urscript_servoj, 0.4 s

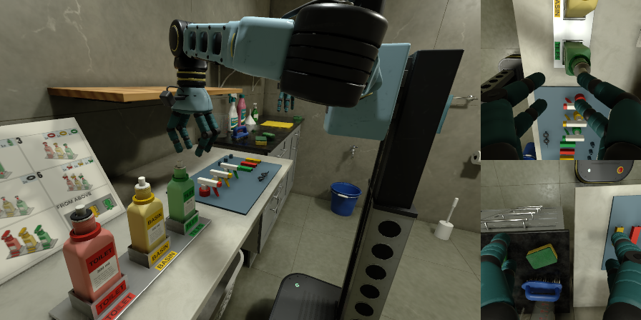R joints 154 90 -138 127 -80 103 129, 348 -347 255, 0 0 -100, 0 100 0, 112, tips 19 -66 131, 19 66 131, -19 66 131, -19 -66 131. L joints 66 91 -56 119 -86 99 31, 375 393 228, 0 1 -100, 100 4 0, 35, tips 19 26 131, 19 -26 131, -19 -25 131, -19 25 131. Torso joints 768. Base. Camera 70 795 376, 39 -86 -34, -90 -43 4
servoj([2.6911, 1.5648, -2.4116, 2.2231, -1.3932, 1.7897, 2.2458]) # right
rq_move(0) # right
set_thumb([0.019, -0.066, 0.131]) # right
set_index([0.019, 0.066, 0.131]) # right
set_middle([-0.019, 0.066, 0.131]) # right
set_ring([-0.019, -0.066, 0.131]) # right
servoj([1.1473, 1.5805, -0.9765, 2.0715, -1.4937, 1.7195, 0.5331]) # left
rq_move(175) # left
set_thumb([0.019, 0.026, 0.131]) # left
set_index([0.019, -0.026, 0.131]) # left
set_middle([-0.019, -0.025, 0.131]) # left
set_ring([-0.019, 0.025, 0.131]) # left
set_torso([0.768])
set_base([0.000, 0.000, 0.0000])

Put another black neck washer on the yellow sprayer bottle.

servoj([2.6917, 1.5664, -2.4111, 2.2233, -1.3932, 1.7903, 2.2453]) # right
servoj([1.1752, 1.3517, -1.0684, 2.2810, -1.5554, 1.7105, 0.9443]) # left
set_index([0.019, -0.025, 0.131]) # left
set_middle([-0.019, -0.026, 0.131]) # left
